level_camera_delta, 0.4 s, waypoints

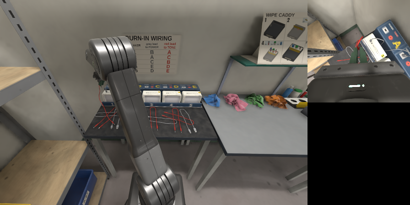R -361 385 703, -46 85 25, 48 0 88, 6. Base. Head 3 38. Camera 623, 0 62 79, 100 0 0

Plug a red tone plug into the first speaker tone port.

R503564568506495510494 B500500500
